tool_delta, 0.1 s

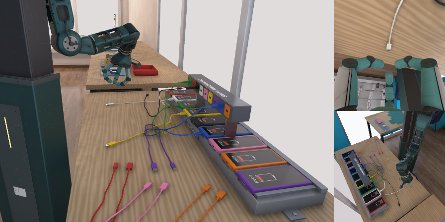R -229 313 1119, -30 93 -22, 12 -19 -97, 28, tips 0 -22 136, 19 11 136, -19 11 136. Base. Camera 412, 2 36 93, 100 -4 0

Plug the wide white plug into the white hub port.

R500498539502496508500t500500500i501500500m500499500 B500500500
